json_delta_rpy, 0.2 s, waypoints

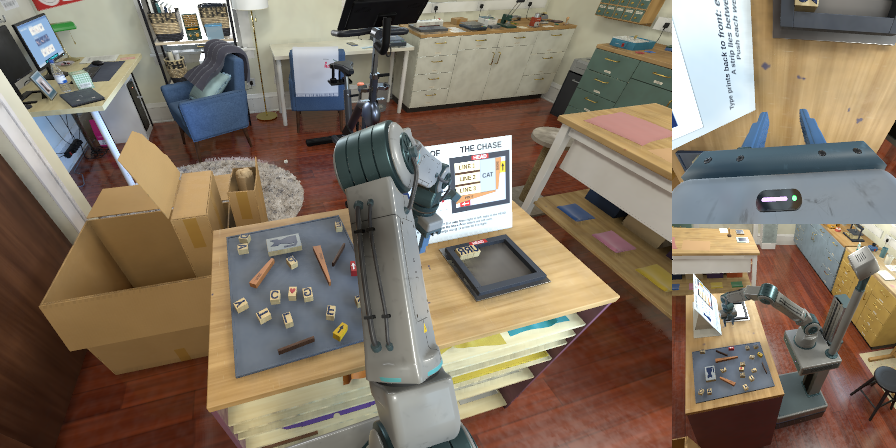R 545 -270 85, -1 0 -100, -99 -13 1, 44. Base. Camera 4 126 719, 72 -21 -67, -29 -96 0

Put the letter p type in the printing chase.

{"arm": {"position": {"x": 12.2, "y": 63.7, "z": -0.5}, "rotation": {"roll": 0.0, "pitch": 0.0, "yaw": 2.4}}}
